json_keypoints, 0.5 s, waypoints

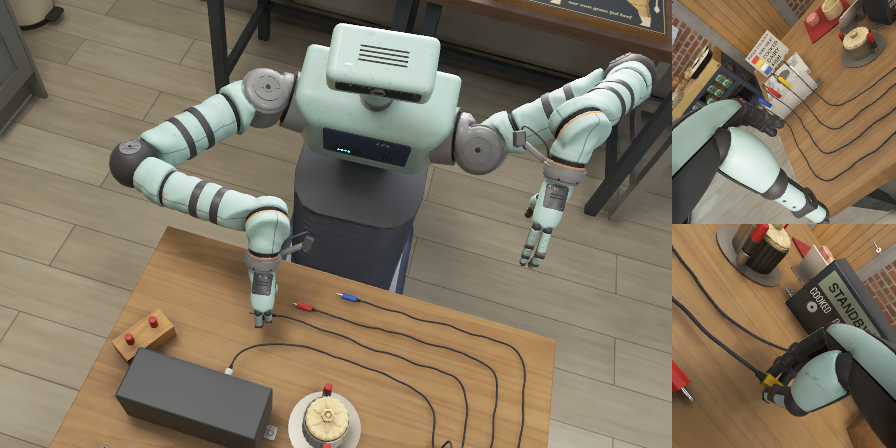R 561 -110 36, 0 0 -100, 99 11 0, 7, tips 12 27 104, 20 46 105, 5 47 104. L 417 309 275, 0 0 -100, -100 0 0, 81, tips 13 10 103, 18 -89 104, 3 -90 105. Base. Camera 1040 31 1110, -56 -4 -83, -21 97 9
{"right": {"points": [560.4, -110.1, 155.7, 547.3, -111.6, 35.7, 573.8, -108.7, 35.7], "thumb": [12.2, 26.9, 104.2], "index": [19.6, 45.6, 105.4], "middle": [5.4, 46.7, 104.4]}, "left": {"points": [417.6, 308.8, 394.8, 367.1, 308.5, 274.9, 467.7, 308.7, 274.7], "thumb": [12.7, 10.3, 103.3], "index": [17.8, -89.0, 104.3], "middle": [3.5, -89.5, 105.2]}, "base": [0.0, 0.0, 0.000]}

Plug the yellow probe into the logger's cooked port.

{"right": {"points": [600.1, -95.5, 178.0, 592.6, -102.3, 58.0, 607.5, -89.0, 58.0], "thumb": [19.5, 67.9, 77.9], "index": [14.1, 22.7, 92.4], "middle": [3.7, 27.5, 92.3]}, "left": {"points": [417.9, 308.3, 394.7, 367.3, 308.1, 274.9, 467.9, 308.2, 274.6]}}
